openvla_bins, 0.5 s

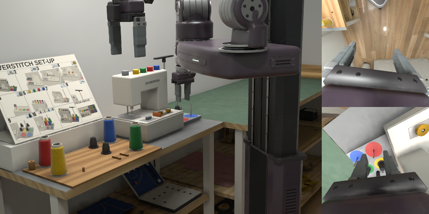R 100 -40 1977, 1 96 26, -81 16 -56, 41. L -84 -141 1086, 3 97 22, 63 15 -76, 94. Base. Camera 537, -3 -97 -23

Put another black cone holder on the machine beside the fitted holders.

85 143 46 123 115 121 110 128 128 128 128 128 128 255 128 128 128
